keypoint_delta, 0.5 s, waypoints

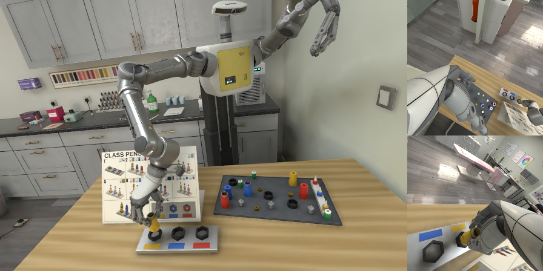R -235 496 505, 0 100 1, -78 0 -63, 21, tips 15 29 134, 26 66 135, 7 68 135, -11 47 60. L 251 7 604, -67 73 12, -52 -59 62, 104, tips 9 10 133, 25 -112 135, 6 -113 135, -11 -113 131. Base. Camera 593, -5 40 91, 99 12 0

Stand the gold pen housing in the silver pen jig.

R497507500488501491511500509t501516495i498492497m500493497r500499500 L501501499501500502500500501 B500500501
